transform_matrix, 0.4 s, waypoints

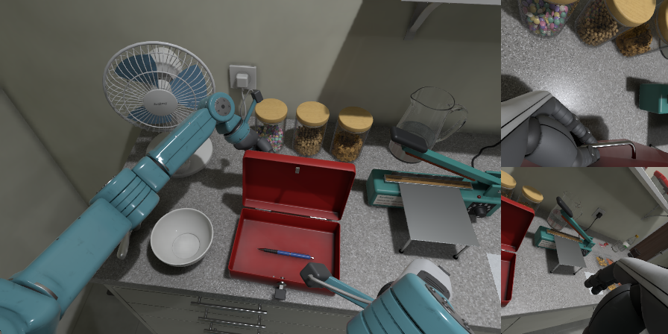R 477 6 312, 0 0 -100, 100 0 0, 96, tips 15 -12 123, 21 106 124, 4 106 125. L 620 362 150, 20 -95 -24, -32 -29 90, 0, tips 16 -41 124, 20 -54 126, 4 -48 124. Camera 252 19 762, 39 51 -77, 79 -61 -1
right matrix: 0.000 1.000 0.000 0.477 1.000 0.000 0.000 0.006 0.000 0.000 -1.000 0.312; gripper: 0.096; thumb: 0.015 -0.012 0.123; index: 0.021 0.106 0.124; middle: 0.004 0.106 0.125
left matrix: 0.926 -0.324 0.195 0.620 0.097 -0.294 -0.951 0.362 0.365 0.899 -0.241 0.150; gripper: 0.000; thumb: 0.016 -0.041 0.124; index: 0.020 -0.054 0.126; middle: 0.004 -0.048 0.124

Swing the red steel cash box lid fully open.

right matrix: 0.000 1.000 0.000 0.477 1.000 0.000 0.001 0.006 0.001 0.000 -1.000 0.312
left matrix: 0.925 -0.324 0.197 0.621 0.098 -0.296 -0.950 0.363 0.366 0.898 -0.242 0.149; thumb: 0.016 -0.038 0.124; index: 0.020 -0.059 0.128; middle: 0.004 -0.050 0.124
